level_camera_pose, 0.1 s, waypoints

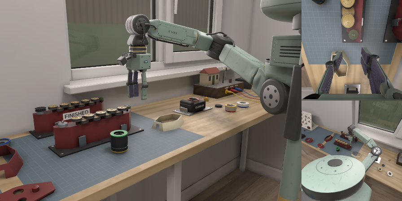R -47 199 912, -1 100 0, -68 0 74, 49. Base. Camera 1113, 0 24 97, 100 0 0
R488550478499600500432500574049 B500500500

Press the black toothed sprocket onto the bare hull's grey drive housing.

R508550493500600500432500574049
